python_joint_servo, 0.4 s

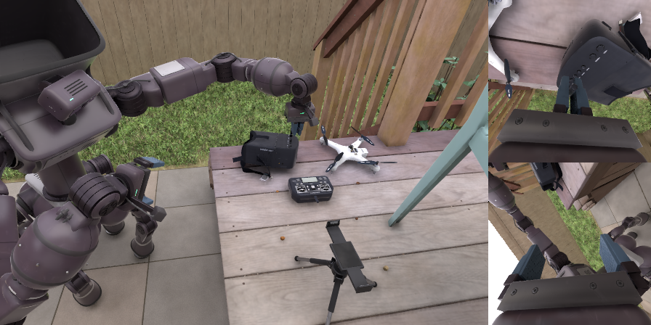R joints 102 48 -20 114 -74 80 -107, 665 -7 984, -22 83 -52, 0 -53 -85, 93. L joints 125 97 -72 75 98 -95 -39, 791 549 904, -1 0 -100, -73 -68 1, 7. Torso joints 13. Camera 1159 -308 1483, -44 64 -63, 81 59 2
right.servo_j([1.779, 0.843, -0.353, 1.984, -1.291, 1.399, -1.868])
right.gripper.move(0.093)
left.servo_j([2.190, 1.701, -1.252, 1.304, 1.704, -1.652, -0.683])
left.gripper.move(0.007)
torso.move(0.013)

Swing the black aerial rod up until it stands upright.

right.servo_j([1.780, 0.843, -0.353, 1.983, -1.291, 1.399, -1.868])
left.servo_j([2.099, 1.839, -1.211, 1.353, 1.980, -1.390, -0.797])
left.gripper.move(0.000)
